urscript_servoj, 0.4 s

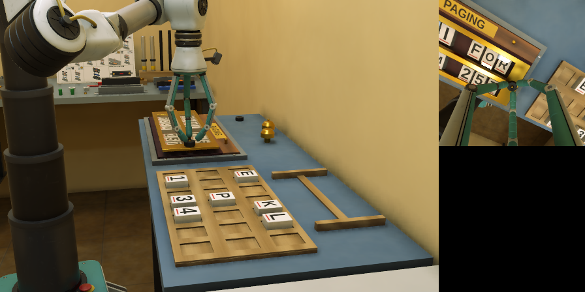R joints 0 39 -34 128 32 -102 149, 344 -224 58, 0 0 -100, -19 -98 0, 22, tips 0 -16 200, 17 9 201, -12 10 201. Torso joints 526. Base. Camera 25 -1263 360, 34 90 -29, 94 -35 0
servoj([-0.0055, 0.6720, -0.5866, 2.2369, 0.5545, -1.7836, 2.5967])
rq_move(223)
set_thumb([0.000, -0.016, 0.200])
set_index([0.017, 0.009, 0.201])
set_middle([-0.012, 0.010, 0.201])
set_torso([0.526])
set_base([0.000, 0.000, 0.0000])

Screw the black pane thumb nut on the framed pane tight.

servoj([0.1473, 0.8561, -0.8132, 2.2612, 0.6636, -1.6490, 1.8178])
rq_move(203)
set_thumb([0.000, -0.024, 0.200])
set_index([0.021, 0.012, 0.200])
set_middle([-0.021, 0.012, 0.199])
set_base([0.000, 0.000, -0.0003])
